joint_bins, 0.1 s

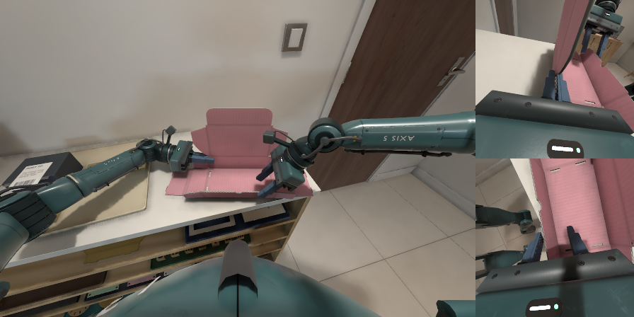R joints 102 47 -112 117 -74 45 -29, 400 -68 60, 2 54 -84, 100 -1 2, 47. L joints 56 40 -69 70 -29 63 -95, 523 92 46, -2 -99 -16, -100 2 3, 3. Torso joints 350. Base. Head 0 43. Camera 111 0 433, 73 0 -68, 0 -100 0

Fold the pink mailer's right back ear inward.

123 141 134 122 142 133 106 128 128 128 128 128 128 128 128 0 128 128 128 128 128 128
